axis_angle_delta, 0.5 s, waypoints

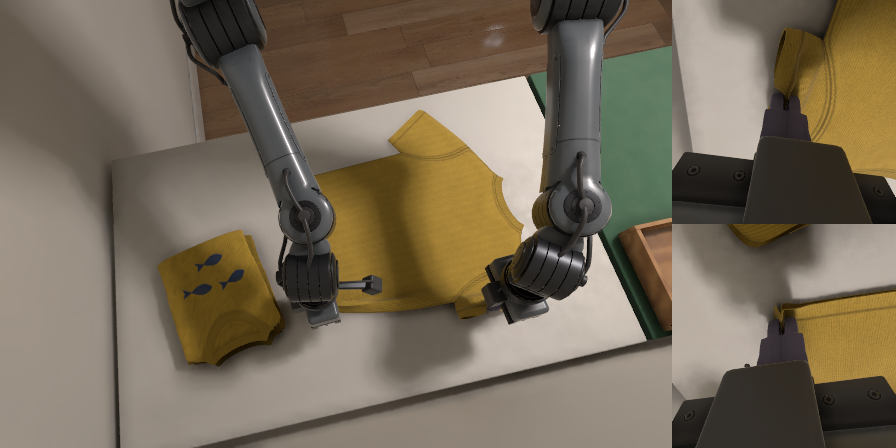R 430 -153 19, 8 1 -100, -100 -5 -8, 4. L 488 148 43, 7 0 -100, -100 -4 -7, 4. Base. Camera 536 -127 764, -33 4 -94, 21 98 -3

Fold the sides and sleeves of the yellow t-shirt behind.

right position: -1.2 -0.1 1.3; rotation: 0.04 -1.00 0.00 8.0; gripper: 0.0
left position: -4.0 -0.1 4.1; rotation: 0.02 -1.00 -0.01 7.7; gripper: 0.0
base: 0.0 0.0 0.0
